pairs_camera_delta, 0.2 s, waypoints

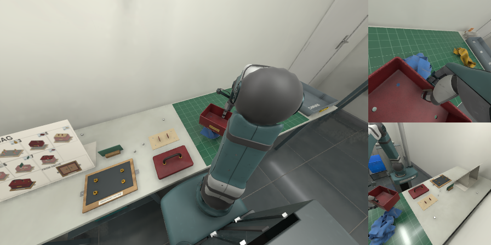R 242 -42 741, -27 79 55, 53 -35 77, 9, tips 16 35 124, 24 59 126, 7 59 126. Base. Head -23 49. Camera 712, 0 -65 -76

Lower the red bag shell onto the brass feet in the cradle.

position x=+38 y=+3 z=-11 rotation rx=-0.6 ry=+2.9 rz=+3.5 grip=-4 thumb thumb_x=+0 thumb_y=+2 thumb_z=+0 index index_x=+0 index_y=-1 index_z=+0 middle middle_x=+0 middle_y=-3 middle_z=-1 | base forward=+0 left=+0 turn_left=+0.1
